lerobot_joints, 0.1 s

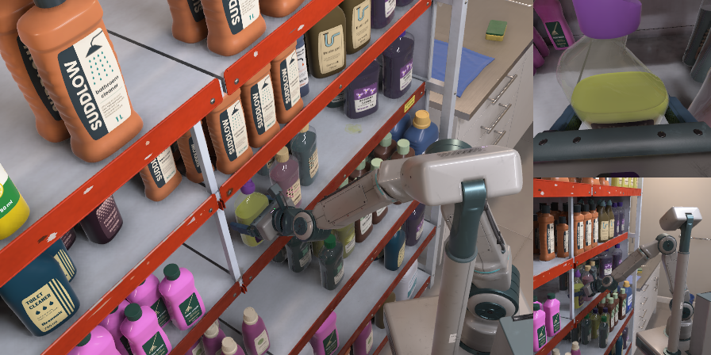R joints -67 13 2 121 52 -29 141, 349 522 1193, 65 65 -39, 71 -70 1, 94. Torso joints 583. Camera -696 440 2370, 70 1 -71, -10 -99 -12
{"j1.pos": -67.1, "j2.pos": 13.1, "j3.pos": 2.3, "j4.pos": 120.5, "j5.pos": 52.0, "j6.pos": -29.1, "j7.pos": 140.6, "grip.pos": 86, "t1.pos": 582.6}

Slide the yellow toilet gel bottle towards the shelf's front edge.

{"j1.pos": -67.2, "j2.pos": 12.7, "j3.pos": 2.4, "j4.pos": 120.8, "j5.pos": 52.5, "j6.pos": -29.2, "j7.pos": 140.2, "grip.pos": 77, "t1.pos": 582.8}
